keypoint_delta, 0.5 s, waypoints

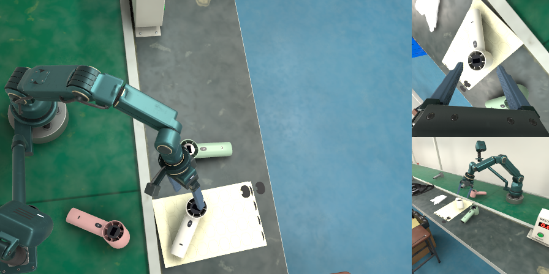R 125 1145 252, 29 91 -28, -68 40 61, 69. Camera 1260, 14 93 33, 99 -14 0

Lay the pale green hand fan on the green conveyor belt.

R511498579488513509541492556
